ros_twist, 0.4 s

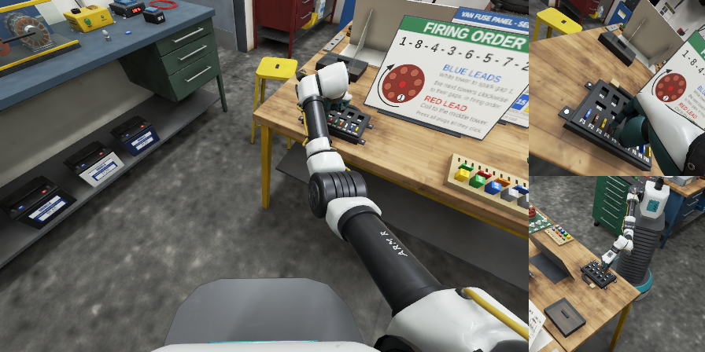R 717 -240 57, 5 -3 -100, 83 -55 6, 0, tips 15 40 124, 18 49 123, 6 44 69, -10 40 61, -21 40 55. Base. Camera 102 -2 530, 59 -1 -81, -1 -100 0

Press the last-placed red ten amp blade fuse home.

twist: {linear: {x: 0.011, y: 0.034, z: 0.028}, angular: {x: 0.00, y: 0.00, z: 0.00}}
gripper: {position: 0.000}
thumb: {thumb_x: -0.003, thumb_y: -0.031, thumb_z: 0.012}
index: {index_x: -0.006, index_y: 0.034, index_z: 0.014}
middle: {middle_x: 0.000, middle_y: 0.000, middle_z: 0.005}
ring: {ring_x: 0.000, ring_y: 0.000, ring_z: 0.009}
little: {little_x: -0.002, little_y: -0.005, little_z: 0.006}
cmd_vel: {linear: {x: 0.000, y: 0.000}, angular: {z: 0.000}}
